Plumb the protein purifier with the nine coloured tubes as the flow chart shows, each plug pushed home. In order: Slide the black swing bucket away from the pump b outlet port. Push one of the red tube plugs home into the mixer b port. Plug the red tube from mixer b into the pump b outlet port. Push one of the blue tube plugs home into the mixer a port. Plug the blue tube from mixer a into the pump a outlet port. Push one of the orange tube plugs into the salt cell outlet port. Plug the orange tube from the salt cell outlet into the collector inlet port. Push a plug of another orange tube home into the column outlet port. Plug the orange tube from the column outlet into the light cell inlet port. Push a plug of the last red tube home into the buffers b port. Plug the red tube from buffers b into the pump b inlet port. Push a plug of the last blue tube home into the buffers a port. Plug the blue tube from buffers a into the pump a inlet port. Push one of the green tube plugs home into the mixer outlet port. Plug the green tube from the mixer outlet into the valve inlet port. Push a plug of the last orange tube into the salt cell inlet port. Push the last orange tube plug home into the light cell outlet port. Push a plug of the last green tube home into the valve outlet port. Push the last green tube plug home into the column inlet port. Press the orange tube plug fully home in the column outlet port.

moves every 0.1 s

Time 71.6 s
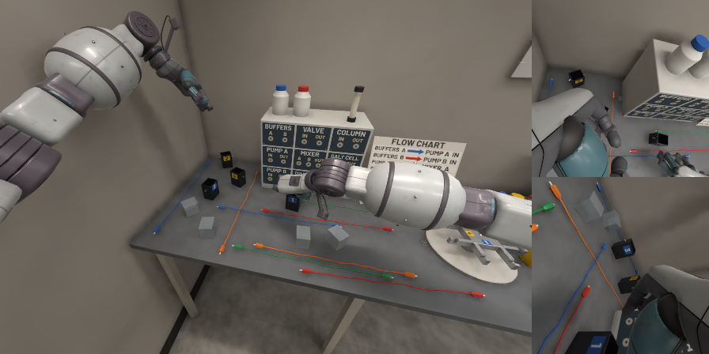C535 R523621393517580558407494535037t523519645i523596644m509554593e637569298 L451548414561561450494440420006t524461633i527423635m508446593e393539315

R491504505496517508500t501507488i502491491
R491506505496517507500t501507495i502490497e486515509
R491506504497517507500t500509498i501490499e485514509
R492506504497517507500t500509500i501490500
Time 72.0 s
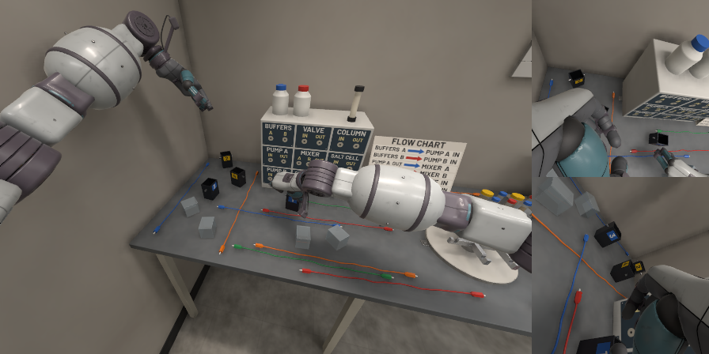C535 R520623394521586547420487558021t524528633i525584635m509554593e631576302 L451548414561561450494440420006t524461633i527423635m508446593e394539315

R492506504497517508500t500506500i501495500
R492506505496517508500t500506500i500496500
R491507504496516508500t501500500i500499500
R491506505497516507500t500498499i500496499m500500499
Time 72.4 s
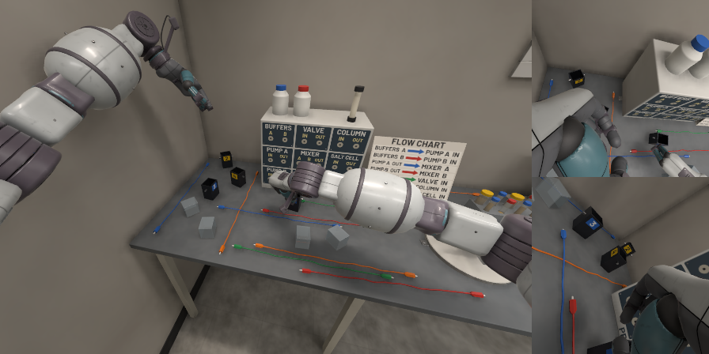C535 R516626396520591536438483577010t524536633i526578635m509554593e624583305 L451548414561561450494440420006t524461633i527423635m508446593e393539315

R492508504497517507500t500498500i500499500m500500501
R492506504496517508500t500503500m500500501e482511508
R493506504496517507500m500500501e483509508
R493505505497516507500t500505500
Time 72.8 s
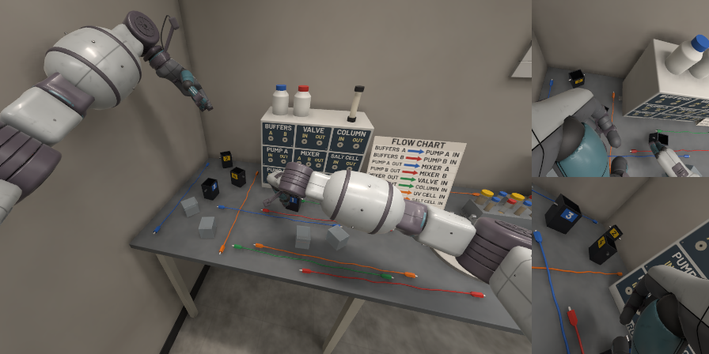C535 R513629397518595526462483591010t525536633i526577635m509554593e617588308 L451548414561561450494440420006t524461633i527423635m508446593e393539315

R492507504497516507500t500502499i501497499m500500498
R493507504496517507500t499500500i500501500m500500499
R492507504496517508500t500500499i500499500
R493508504496517508500t500501500i500502500m500500501
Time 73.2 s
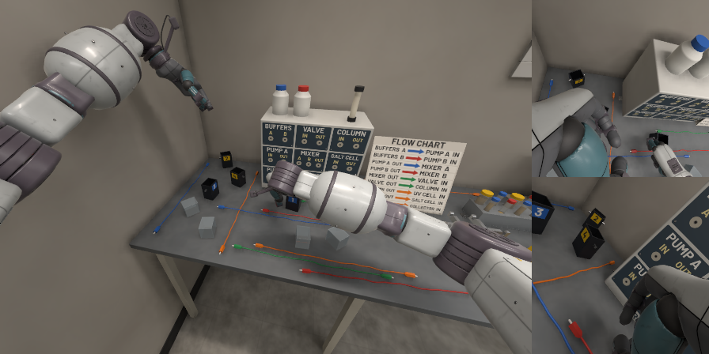C535 R509632399511598516487486598008t524538633i527577635m509554592e609594310 L451548414561561450494440420006t524461633i527423635m508446593e394539315

R495509503496516507500i500501500e484509504
R496510502496516507500
R498510502497517507500
R499511502497517508500
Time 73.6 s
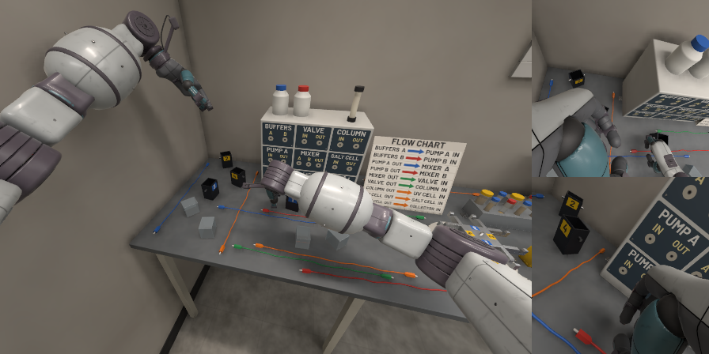C535 R507636400503600508513492599007t524539633i527578635m509554593e602599311 L451548414561561450494440420006t524461633i527423635m508446593e393539315

R500511501497516507500
R500516500497511505500
R500521500498506503500e495508497
R500522500500503501500
